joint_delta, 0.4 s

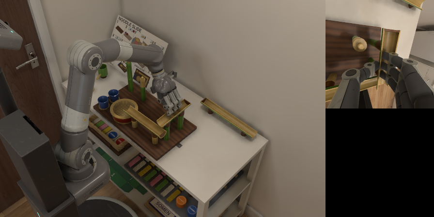R joints -18 18 -12 107 -45 71 90, 559 -48 178, 1 -43 -90, 2 -90 43, 0, tips 0 -12 175, 30 10 178, 0 9 177, -30 8 177. Torso joints 640. Base. Camera -287 -853 1371, 49 50 -71, 71 -70 0

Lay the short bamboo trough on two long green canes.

R500506500503502490507500t500506498i500497498m500496499r500497499 B500500500
